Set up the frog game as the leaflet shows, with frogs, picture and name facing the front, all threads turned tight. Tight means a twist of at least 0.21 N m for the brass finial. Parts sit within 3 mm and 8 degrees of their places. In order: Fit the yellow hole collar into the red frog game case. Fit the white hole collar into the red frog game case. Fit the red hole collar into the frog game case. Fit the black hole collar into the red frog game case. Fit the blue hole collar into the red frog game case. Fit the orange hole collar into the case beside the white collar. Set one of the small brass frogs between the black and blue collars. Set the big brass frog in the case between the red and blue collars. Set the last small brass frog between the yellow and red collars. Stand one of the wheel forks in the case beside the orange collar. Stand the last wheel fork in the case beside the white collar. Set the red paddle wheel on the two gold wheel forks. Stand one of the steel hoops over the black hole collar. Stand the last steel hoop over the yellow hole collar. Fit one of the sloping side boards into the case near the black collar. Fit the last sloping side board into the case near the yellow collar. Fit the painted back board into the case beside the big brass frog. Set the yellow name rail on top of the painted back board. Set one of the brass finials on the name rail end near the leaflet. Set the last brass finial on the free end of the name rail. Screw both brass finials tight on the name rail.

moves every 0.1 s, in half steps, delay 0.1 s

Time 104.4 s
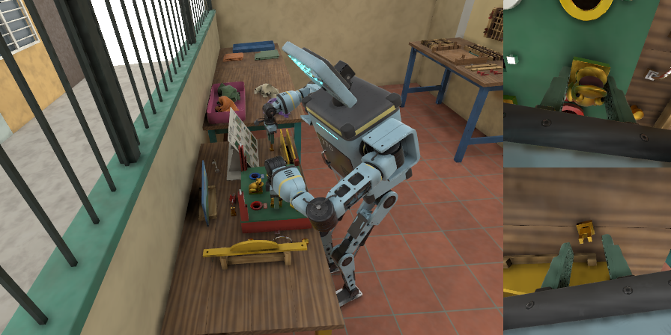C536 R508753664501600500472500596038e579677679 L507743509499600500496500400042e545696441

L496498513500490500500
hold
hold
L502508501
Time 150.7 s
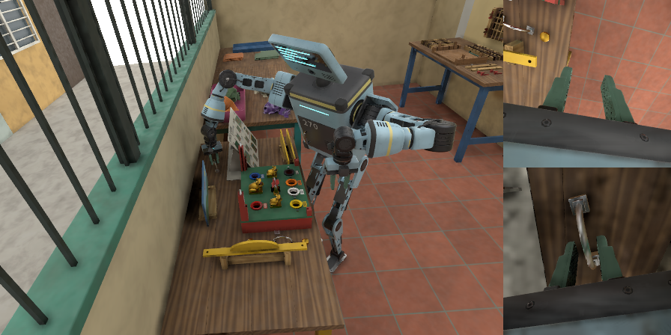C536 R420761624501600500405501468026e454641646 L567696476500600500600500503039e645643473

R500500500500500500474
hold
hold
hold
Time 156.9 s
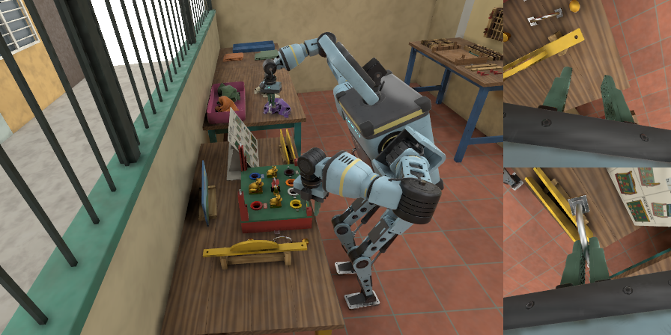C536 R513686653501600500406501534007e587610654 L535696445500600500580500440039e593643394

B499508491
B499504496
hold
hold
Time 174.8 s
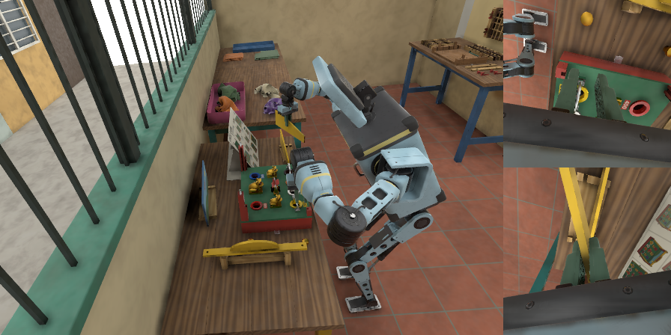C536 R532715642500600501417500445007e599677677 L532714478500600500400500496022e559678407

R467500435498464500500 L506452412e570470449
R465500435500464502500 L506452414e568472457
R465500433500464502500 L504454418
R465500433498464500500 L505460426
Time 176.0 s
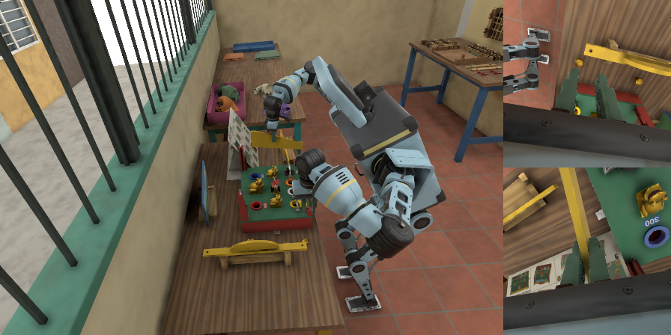C536 R509715598500600501488501401007e562642649 L535696445500600500400500496022e582672392

R478498457498476500500
R485500471500484500500
R493500484500492500500
hold
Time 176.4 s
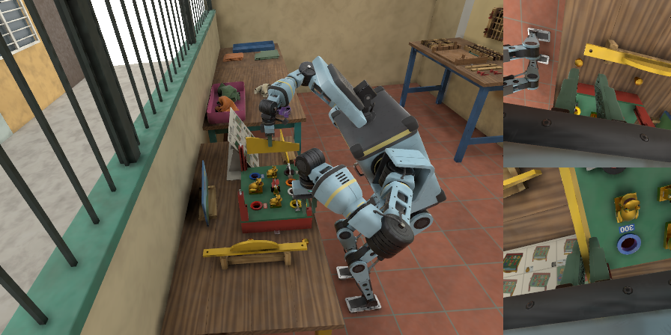C536 R505715589500600500503500400007e557641643 L535696445500600500400500496022e582672392

hold
hold
hold
R488504501
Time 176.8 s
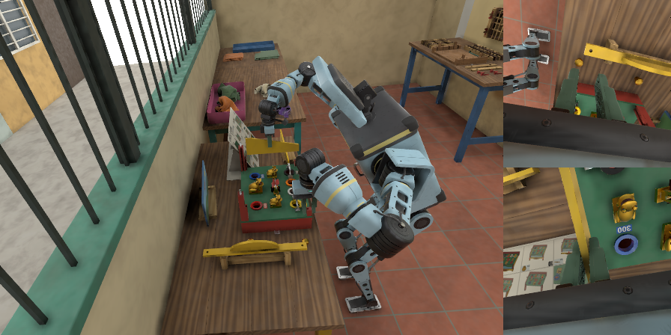C536 R504715589500600500504500400007e557641643 L535696445500600500400500496022e582672392

R478508499
R480514499502500500500e484514493
R490514500e488518501
R498514500e492520506
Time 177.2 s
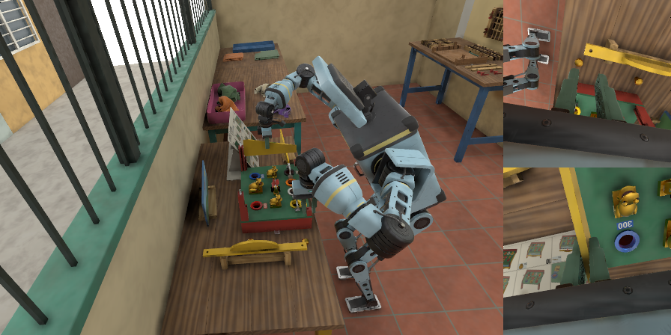C536 R501718589500600501505501400007e554644642 L535696445500600500400500496022e582672392

R500514500e494518506
R500514500
R500512500
R500508500
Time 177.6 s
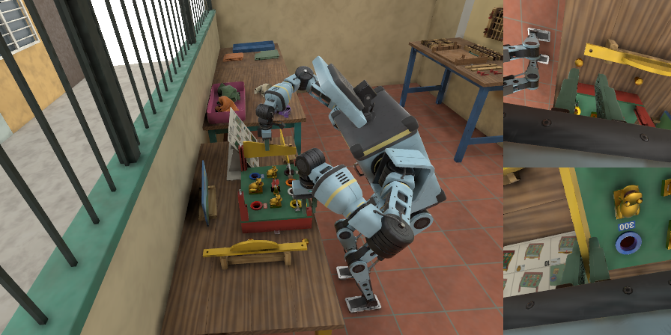C536 R501721589500600501505501400007e553646643 L535696445500600500400500496022e582672392

hold
hold
hold
R500516500
R500534500
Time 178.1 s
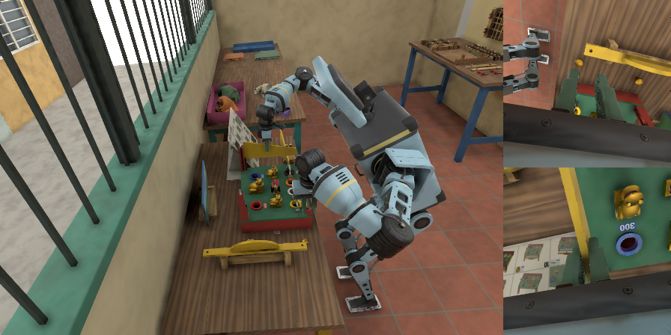C536 R501721589500600501505501400007e553647643 L535696445500600500400500496022e582672392

R498538500
R498530500
R500524500
R500518500
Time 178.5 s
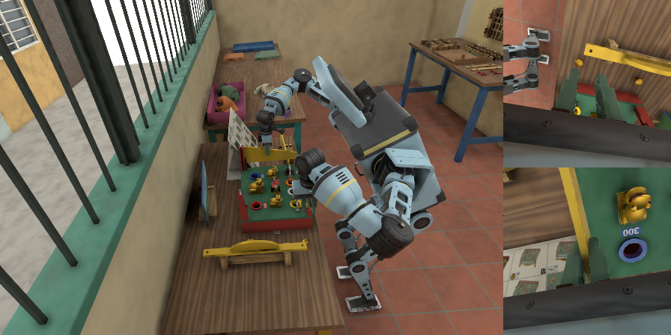C536 R501729589500600501505501400007e551650642 L535696445500600500400500496022e582672392

R498516500
R498514500
hold
R500502500
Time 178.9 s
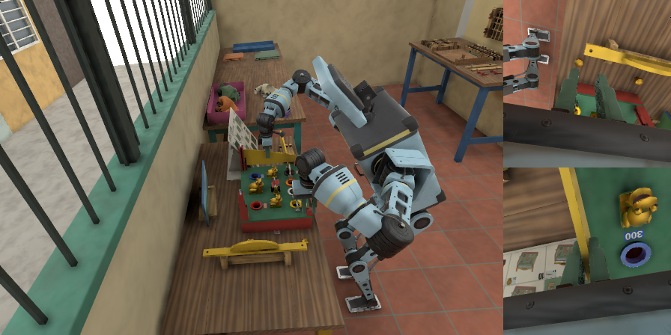C536 R501733589500600501505501400007e550651642 L535696445500600500400500496022e582672392

R500500500500500500500
hold
R500502500
R500512500
R500524500500500498500
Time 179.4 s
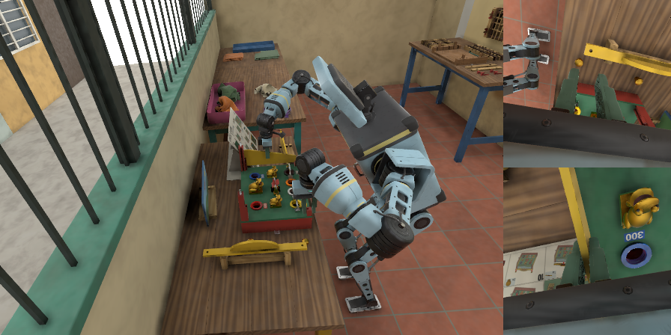C536 R501733589500600501505501400007e550651642 L535696445500600500400500496022e582672392

R500524500
R500520500
R500516500
R500514500
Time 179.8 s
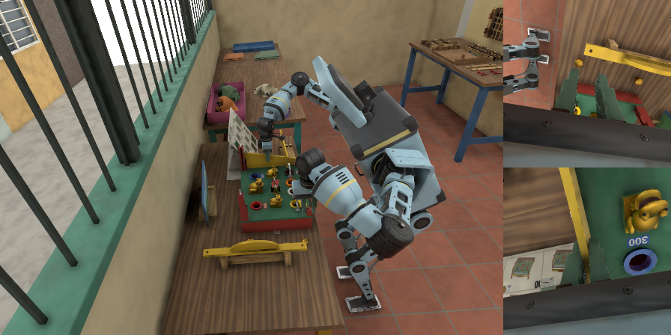C536 R501739589501600501505501400007e548653641 L535696445500600500400500496022e582672392

R500508500
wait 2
R502504500
R500502500500500500515
hold
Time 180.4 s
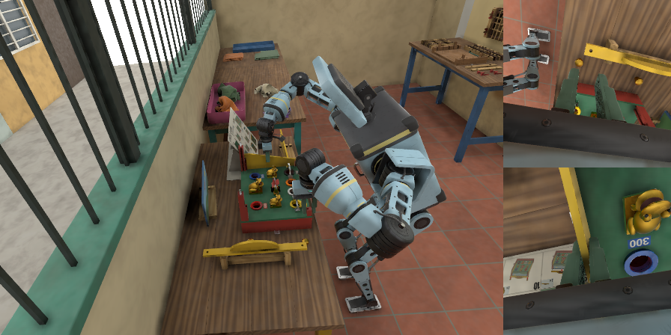C536 R501739589501600501505501400007e548653641 L535696445500600500400500496022e582672392

hold
hold
R502494500
R502472500
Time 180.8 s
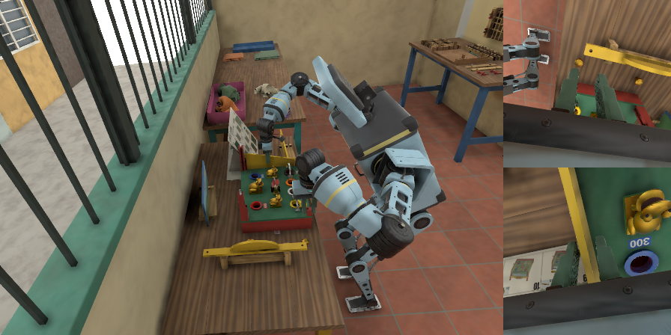C536 R501739589501600501505501400022e548653641 L535696445500600500400500496022e582672392

R500446500
R500422500e518474507
R502414504500504500500
R511444522500516500500
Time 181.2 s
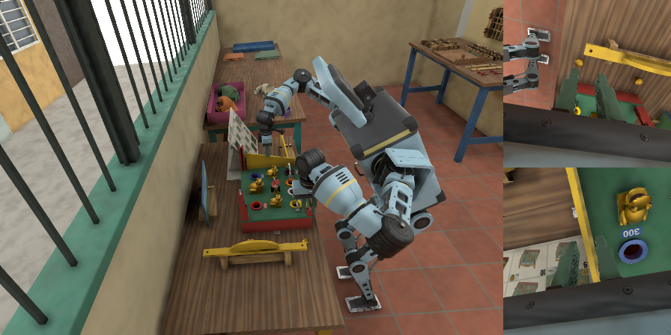C536 R501726589501600501504501400022e551649642 L535696445500600500400500496022e582672392

R518486539500528500500
R520510549500534500500
R520516551500536500500
R522518549500536500500
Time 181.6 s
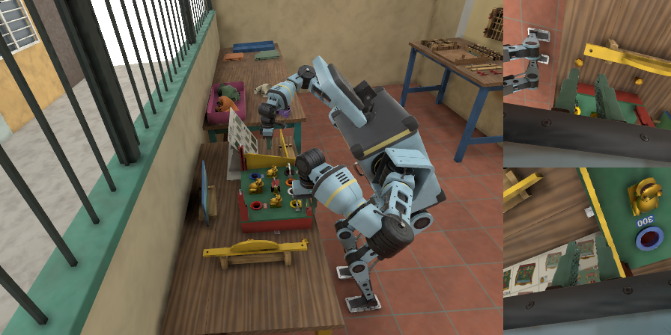C536 R505723599500600500480501402022e559647650 L535696445500600500400500496022e582672392

R522520549500534502500
R522520549500534502500
R522518549500536500500
R520518549500536500500
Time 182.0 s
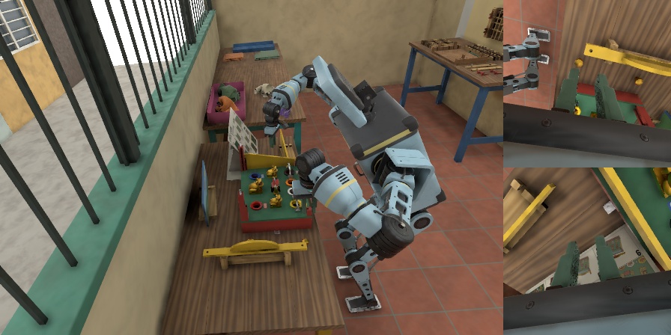C536 R510727609499600500454500411022e567650658 L535696445500600500400500496022e582672392

R520520549500534500500e538528536
R522520549500534500500
R522518551500534500500
R520518549500534500500
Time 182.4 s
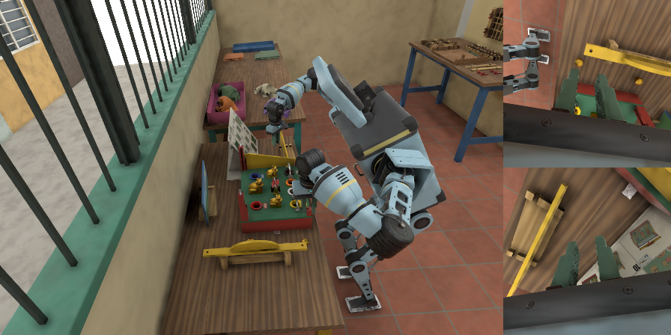C536 R514731620499600500433499426022e575656665 L535696445500600500400500496022e582672392

R522520549500536500500
R522520549500536500500
R520518549500534502500
R520518549502534500500
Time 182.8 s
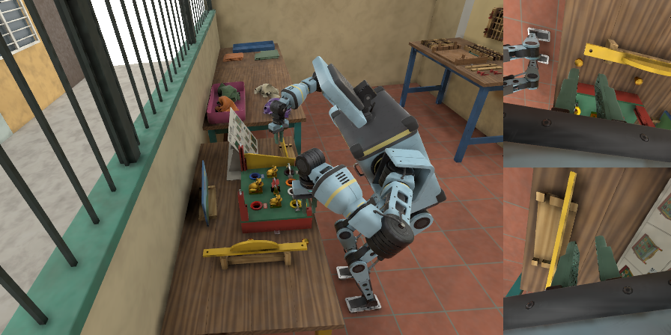C536 R519735631498600500415499447022e584663671 L535696445500600500400500496022e582672392

R522518549502536500500
R522518549500536500500
R522520549500534500500
R520518547500532500500
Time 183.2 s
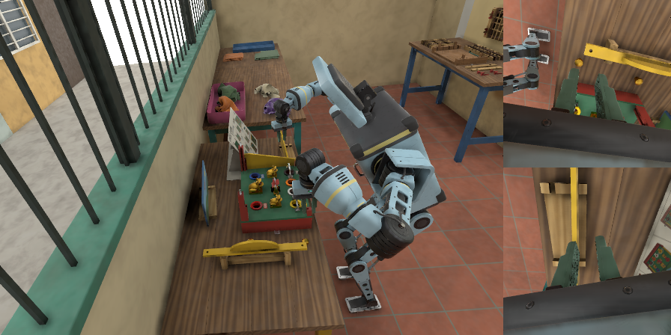C536 R524739642498600501404499471022e594673675 L535696445500600500400500496022e582672392

R518516541500530500500
R513514533500524500500
R509510524502516500500
R505504512
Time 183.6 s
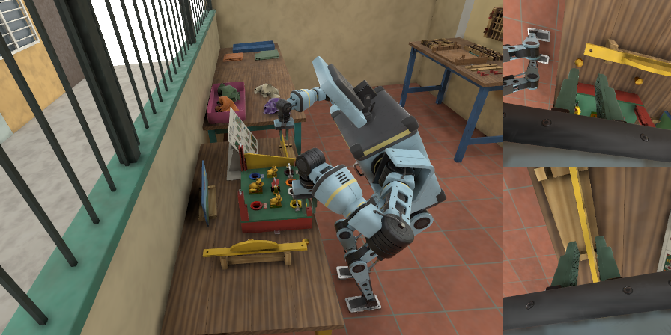C536 R527742650498600501401498489022e600682677 L535696445500600500400500496022e582672392

hold
R500500500500500500500
hold
R500504500
R498524500
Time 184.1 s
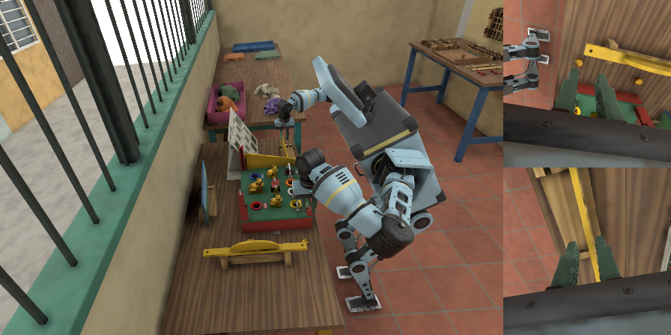C536 R527743650498600501401498490022e600683677 L535696445500600500400500496022e582672392

R496546500500498500500
R498554500
R498550500
R500542500
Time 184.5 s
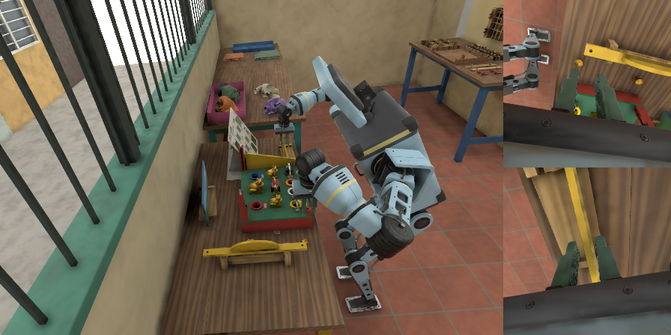C536 R527753650499600501401499489022e598680676 L535696445500600500400500496022e582672392

R500532500
R500516500
hold
hold
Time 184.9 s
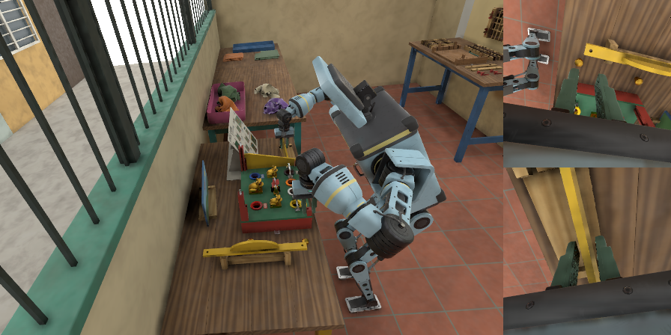C536 R527758650498600501401499489022e596679676 L535696445500600500400500496022e582672392

R500500500500500500477
hold
hold
hold
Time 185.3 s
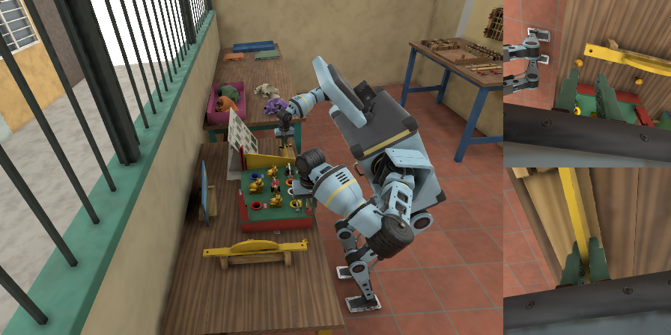C536 R527758650498600501401499489008e596679676 L535696445500600500400500496022e582672392

R500496500
R500478500
R498458498
R500446498
